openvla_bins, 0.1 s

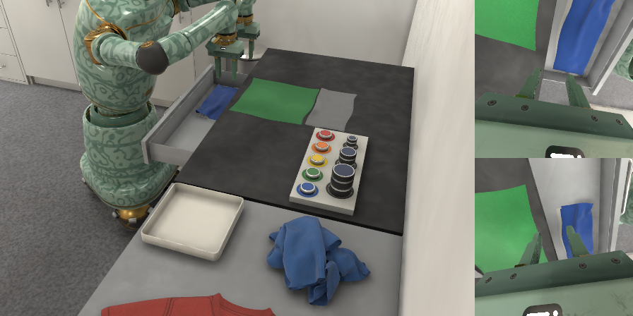R -37 -282 1503, 0 80 60, -94 -20 27, 45. L 22 -385 1636, 0 79 61, -94 -20 27, 47. Base. Camera 1553, 0 -79 -61

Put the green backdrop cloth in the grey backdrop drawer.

128 128 128 128 128 128 103 128 128 128 128 128 128 108 132 116 128
